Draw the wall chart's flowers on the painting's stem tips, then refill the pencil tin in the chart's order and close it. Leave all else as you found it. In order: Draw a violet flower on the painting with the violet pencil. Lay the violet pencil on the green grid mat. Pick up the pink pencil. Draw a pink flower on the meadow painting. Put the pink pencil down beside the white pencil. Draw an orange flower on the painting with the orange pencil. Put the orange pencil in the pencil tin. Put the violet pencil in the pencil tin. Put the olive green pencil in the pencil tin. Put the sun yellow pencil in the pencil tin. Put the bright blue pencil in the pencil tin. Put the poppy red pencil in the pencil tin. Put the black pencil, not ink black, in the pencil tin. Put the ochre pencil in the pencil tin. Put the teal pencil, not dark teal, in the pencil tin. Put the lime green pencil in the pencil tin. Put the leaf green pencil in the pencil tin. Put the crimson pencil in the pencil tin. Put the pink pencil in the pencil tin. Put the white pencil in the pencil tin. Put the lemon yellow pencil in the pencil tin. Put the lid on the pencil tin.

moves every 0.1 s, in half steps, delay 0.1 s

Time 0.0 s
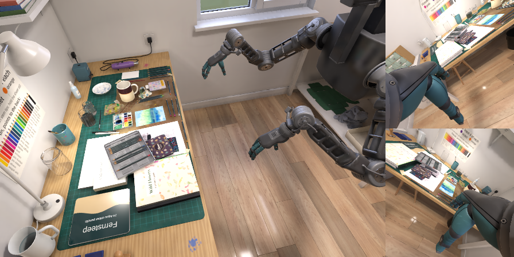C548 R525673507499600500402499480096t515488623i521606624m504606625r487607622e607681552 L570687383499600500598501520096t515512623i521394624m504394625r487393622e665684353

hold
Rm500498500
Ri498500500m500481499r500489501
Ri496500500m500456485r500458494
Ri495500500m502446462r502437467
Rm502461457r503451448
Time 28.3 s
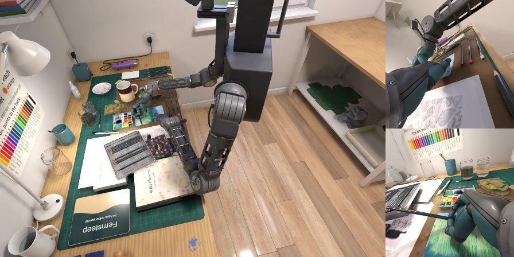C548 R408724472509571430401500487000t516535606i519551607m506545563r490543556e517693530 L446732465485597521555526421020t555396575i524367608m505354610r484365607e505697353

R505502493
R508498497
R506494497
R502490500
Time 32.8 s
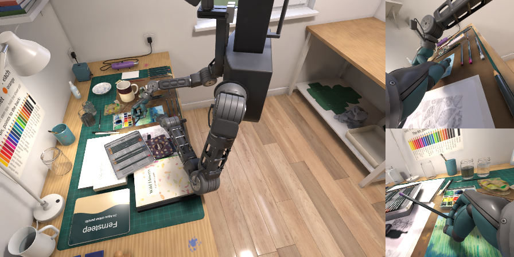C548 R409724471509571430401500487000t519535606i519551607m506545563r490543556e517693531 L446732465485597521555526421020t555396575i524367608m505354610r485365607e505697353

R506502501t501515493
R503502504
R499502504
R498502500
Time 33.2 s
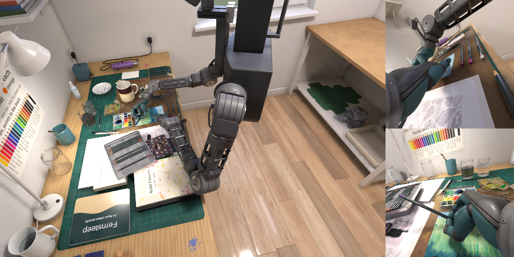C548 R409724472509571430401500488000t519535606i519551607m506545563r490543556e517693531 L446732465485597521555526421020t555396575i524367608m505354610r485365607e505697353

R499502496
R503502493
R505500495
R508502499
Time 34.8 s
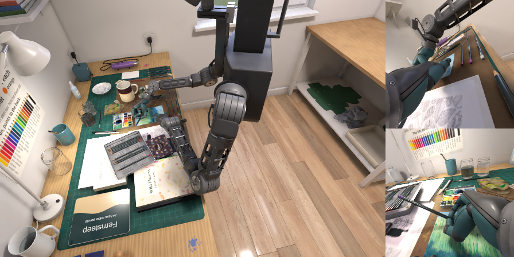C548 R409724472509571430401500488000t518535606i519551607m506545563r490543556e517693532 L446732465485597521555526421020t555396575i524367608m505354610r484365607e505697353

R495502495
R503502491
R507500493
R508500499
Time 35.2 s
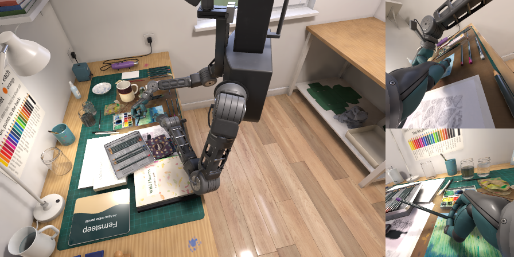C548 R409724471509571430401500487000t518535606i519551607m506545563r490543556e517693531 L446732465485597521555526421020t555396575i524367608m505354609r484365607e505697353

R503502504
R501502504
hold
hold
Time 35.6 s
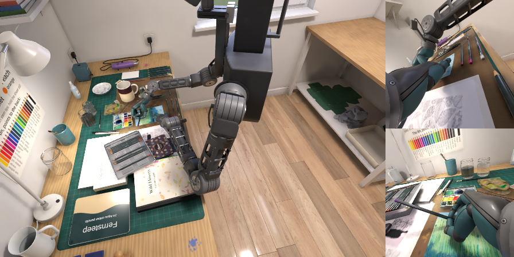C548 R409724472509571430401500487000t518535606i519551607m506545563r490543556e517693531 L446732465485597521555526421020t555396575i524367608m505354609r484365607e505697353

hold
R502498500
R502494500
hold
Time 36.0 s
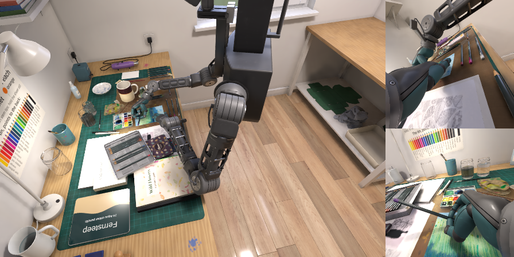C548 R409723472509571430401500487000t517535606i519551607m506545563r490543556e517693531 L446732465485597521555526421020t555396575i524367608m505354609r484365607e505697353

hold
hold
R504504497
hold
R504506497
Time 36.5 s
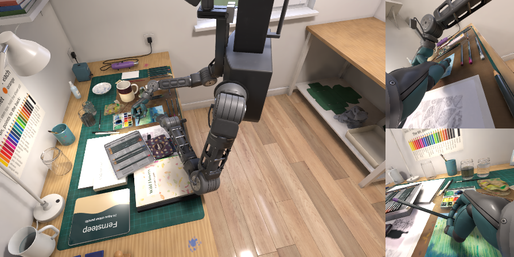C548 R409723472509571430401500487000t517535606i519551607m506545563r490543556e517693531 L446732465485597521555526421020t555396575i524367608m505354609r484365607e505697353

R504506499
R506506497
R508502497
R508502499
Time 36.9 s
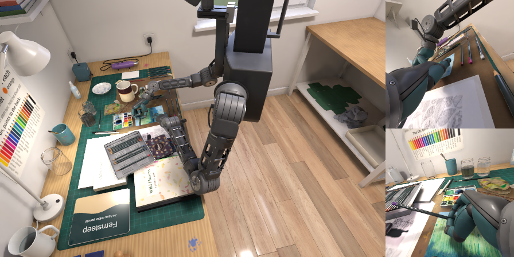C548 R410724471509571430401500487000t517535606i519551607m506545563r490543556e518693531 L446732465485597521555526421020t555396575i524367608m505354609r485365607e505697353

R507502505t503519489i503485490
R503502506
R499500504
R496500501
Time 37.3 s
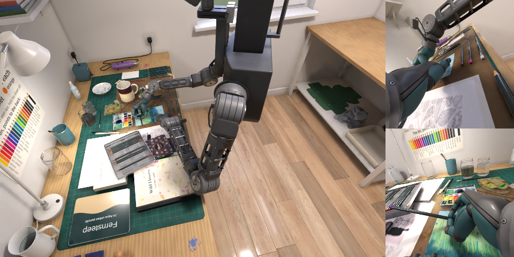C548 R410724472509571430401500487000t516536606i519552607m506545563r490543556e518693532 L446732465485597521555526421020t555396575i524367608m505354609r484365607e505697353

R495502495
R503502491
R509502493
R510502498
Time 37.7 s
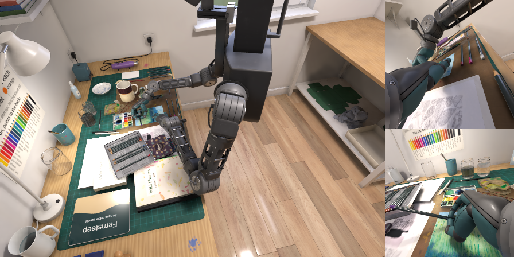C548 R410724471509571430401500487000t516536606i519552608m506545563r490543556e518693531 L446732465485597521555526421020t555396575i524367608m505354609r485365607e505697353

R509502505
R503502508
R497502507
R494502499
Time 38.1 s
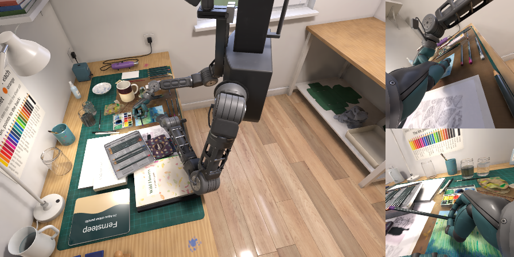C548 R410724472509571430401500488000t516536606i520552608m506545563r490543556e518693532 L446732465485597521555526421020t555396575i524367608m505354609r484365607e505697353

R495500493
R502502490
R509502493
R512502500
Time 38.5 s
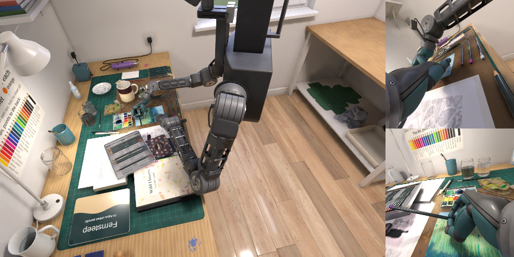C548 R410724471509571430401500487000t516536606i520552608m506545563r490543556e518693531 L446732465485597521555526421020t555396575i524367608m505354609r485365607e505697353

R509502507
R502502510
R495502507
R492500499
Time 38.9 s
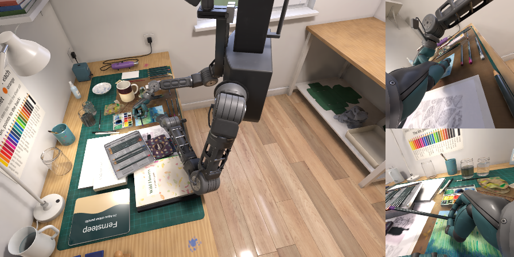C548 R410724473509571430401500488000t516536606i520552608m506545563r490543556e518693532 L446732465485597521555526421020t555396575i524367608m505354610r485365607e505697353

R495500491
R502502490
R511502490
R514502498
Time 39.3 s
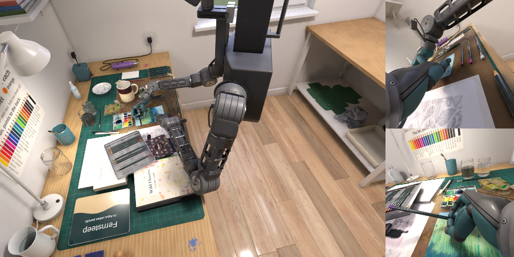C548 R410724471509571430401500487000t516536606i519552608m506545563r490543556e518693531 L446732465485597521555526421020t555396575i524367608m505354610r485365607e505697353

R511502506
R502502512
R495502509
R490502500
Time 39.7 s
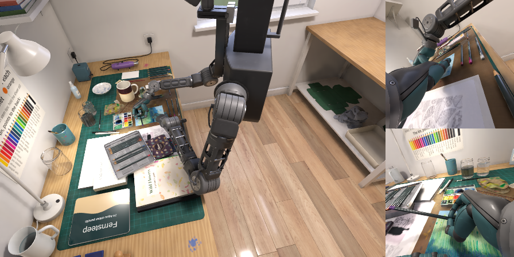C548 R410724473509571430401500488000t516536606i520552608m506545563r490543556e518693532 L446732465485597521555526421020t555396575i524367608m505354610r485365607e505697353

R493502491
R502502488
R511502490
R514502498
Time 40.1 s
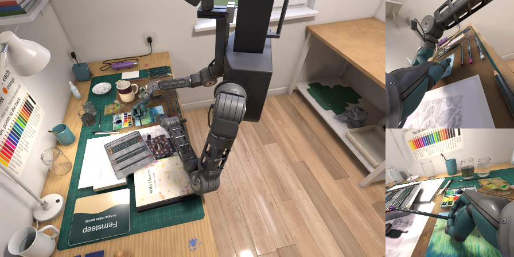C548 R410724471509571430401500487000t516536606i519552608m506545563r490543556e518693531 L446732465485597521555526421020t555396575i524367608m505354609r485365607e505697353

R511500508
R504500510
R497502507
R494502499
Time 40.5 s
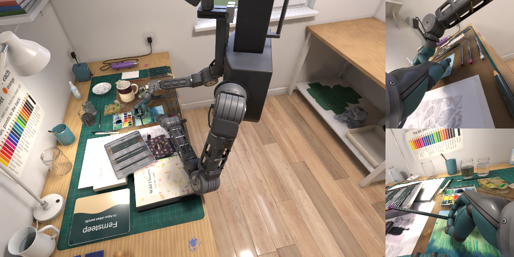C548 R410724472509571430401500488000t516536606i519552608m506545563r490543556e518693532 L446732465485597521555526421020t555396575i524367608m505354609r484365607e505697353

R497502494
R501502494
R505502495
R506502499
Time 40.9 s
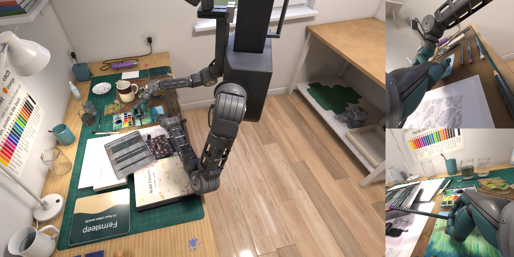C548 R410724471509571430401500487000t516536606i519552608m506545563r490543556e518693531 L446732465485597521555526421020t555396575i524367608m505354610r485365607e505697353

R506502501
R503500504
R500502502
R498502500
